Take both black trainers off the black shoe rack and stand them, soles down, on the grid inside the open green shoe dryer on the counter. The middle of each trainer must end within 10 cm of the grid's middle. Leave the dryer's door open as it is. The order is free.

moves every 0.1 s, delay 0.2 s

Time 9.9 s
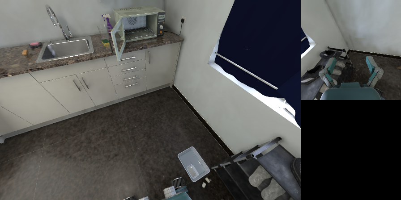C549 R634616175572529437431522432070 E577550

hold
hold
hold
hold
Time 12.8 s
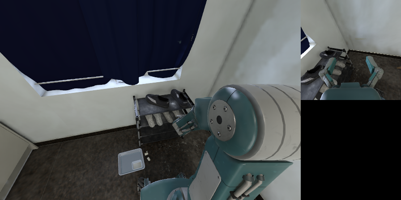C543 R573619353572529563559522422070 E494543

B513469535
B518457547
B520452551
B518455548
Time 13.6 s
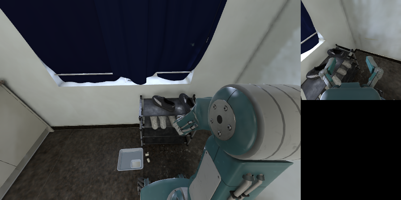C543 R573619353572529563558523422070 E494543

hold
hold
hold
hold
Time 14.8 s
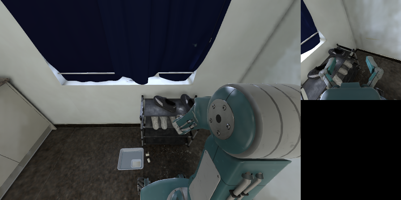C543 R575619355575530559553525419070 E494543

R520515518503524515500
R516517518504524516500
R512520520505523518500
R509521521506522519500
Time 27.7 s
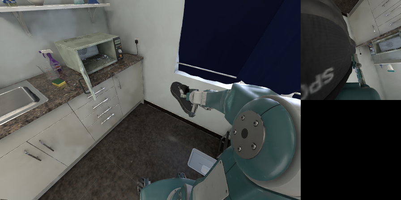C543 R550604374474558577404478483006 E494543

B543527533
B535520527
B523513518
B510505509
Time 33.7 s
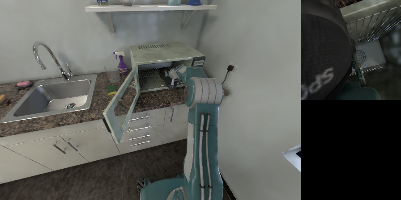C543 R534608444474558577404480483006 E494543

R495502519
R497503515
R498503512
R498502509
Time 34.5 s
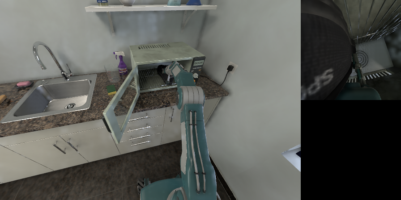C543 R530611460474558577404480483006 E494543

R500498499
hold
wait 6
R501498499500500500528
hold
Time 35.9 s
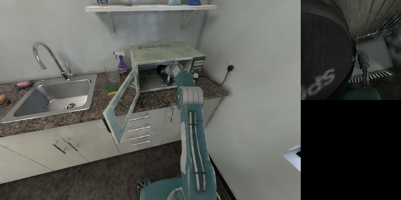C543 R530611460474558577403480483035 E494543

R506489481
R509482472
R511477467
R513475462
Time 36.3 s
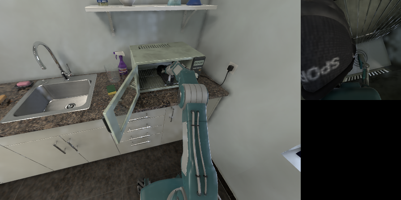C543 R531608454474558577403480483034 E494543

R513476459500500501500
R512478457
R512483455500500500510
R512488453
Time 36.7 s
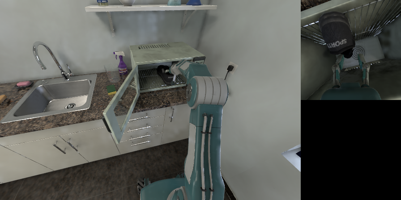C543 R537598438474557578404480483034 E494543

R512491452
R511494452
R510496452
R510498452
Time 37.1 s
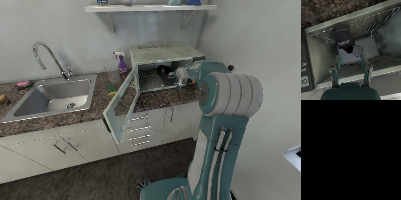C543 R542594418475557578403480483044 E494543

R509499452
R509500454
R508501458
R507501462
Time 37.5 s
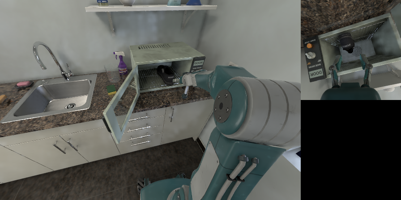C543 R546594397475557578403480483044 E494543

R505500469
R503499482
hold
R501499500
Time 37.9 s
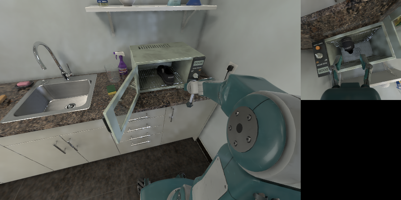C543 R548595382475557578403480483044 E494543

hold
B500501500
B497509498
B493522494
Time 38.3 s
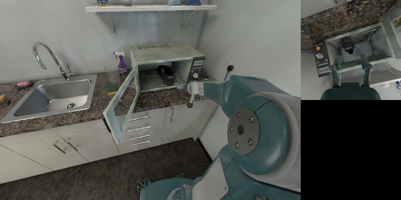C543 R548595382474558578403480483044 E494543

B489537490
B487548488
B485555486
B484557485
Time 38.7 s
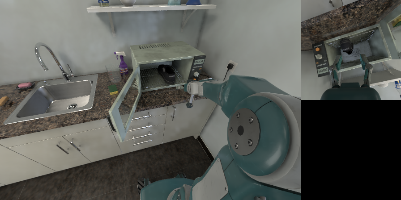C543 R547595382474558578404480483044 E494543

B484553486
B486545488
B489535490
B493522494
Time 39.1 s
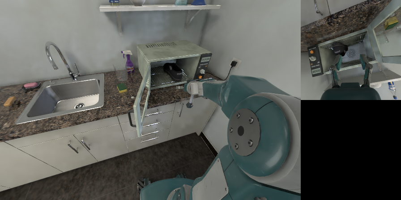C543 R548595382475558578403481483044 E494543

B497509497
B493503497
B482506493
B468515488
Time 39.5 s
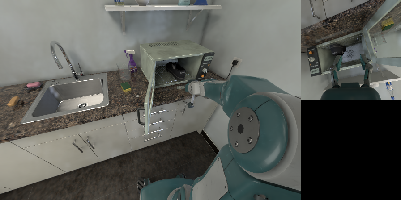C543 R550594382475558578403481483044 E494543

B457523484
B449527481
B446527480
B448525480
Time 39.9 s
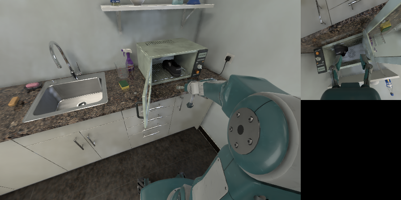C543 R548595382474558578404480483044 E494543

B453522482
B460518485
B471513489
B484507493
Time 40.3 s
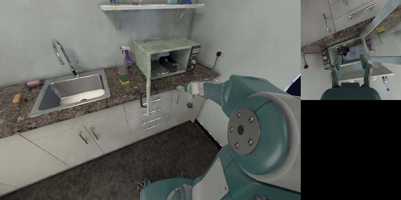C543 R549595382474558578403480483044 E494543

B494501497
B491499496
B479499492
B465499487
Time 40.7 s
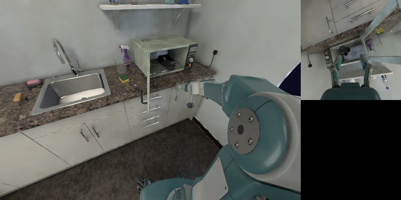C543 R549595382475558578403480483044 E494543

B454500482
B446500479
B440500476
B436500475
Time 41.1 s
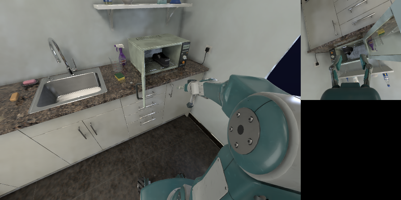C543 R549595382474558578403480483044 E494543

B435500474
B437499475
B442499477
B448499479
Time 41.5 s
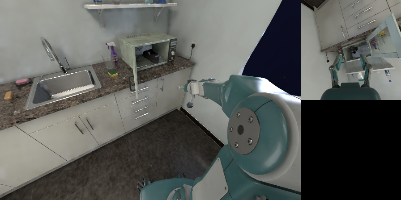C543 R548595382474558578403480483044 E494543

B457499482
B467499486
B478500491
B489500496
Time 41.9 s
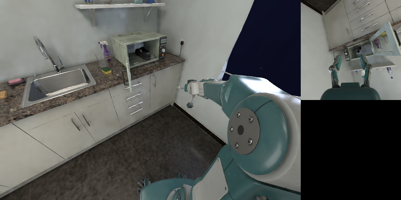C543 R548595382474558578403480483044 E494543

B493498497
B487493493
B474488488
B461483483
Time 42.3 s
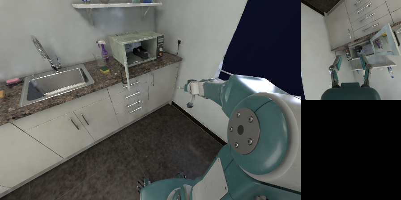C543 R549595382475558578403480483044 E494543

B452479479
B446477475
B443476473
B442477473
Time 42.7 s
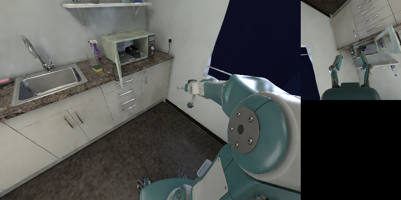C543 R549595382475558578403480483044 E494543

B445478475
B450480477
B458483480
B468486485
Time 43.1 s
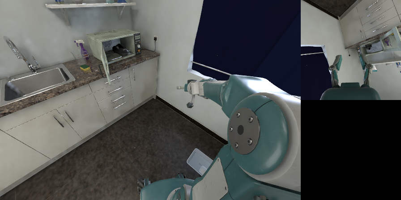C543 R548595382474558578404480483044 E494543

B480491490
B491495495
B494494496
B488484492
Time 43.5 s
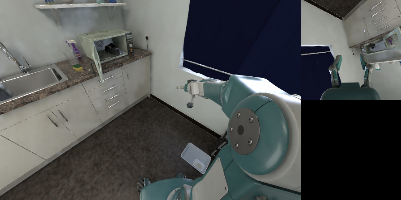C543 R548595382474558578404480483044 E494543

B478471486
B470460481
B466455478
B465456478
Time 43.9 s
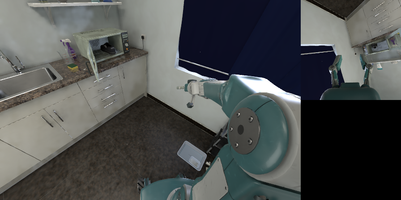C543 R550594382475558578403481483044 E494543

B469461480
B475470484
B484482489
B494493495
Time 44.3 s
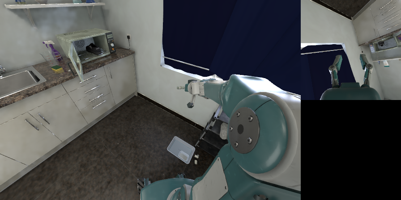C543 R549595382474558578404480483044 E494543

B501494498
B503484497
B502469494
B502454492
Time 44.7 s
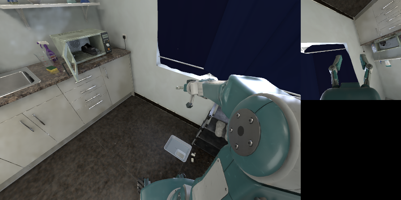C543 R548595382474558578403481483044 E494543

B503444490
B503439489
B503438488
B504439487
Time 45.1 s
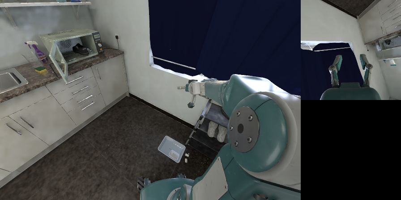C543 R551594382475558578403480483044 E494543

B504442488
B503447489
B502454490
B502463492
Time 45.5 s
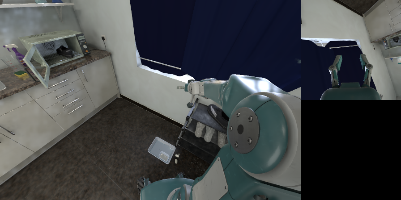C543 R549595382474558578404480483044 E494543

B502475495
B501487498
hold
hold
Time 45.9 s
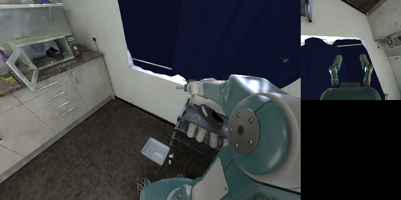C543 R547595382474558578404480483044 E494543

hold
hold
hold
R514501512500499499500 B500500500
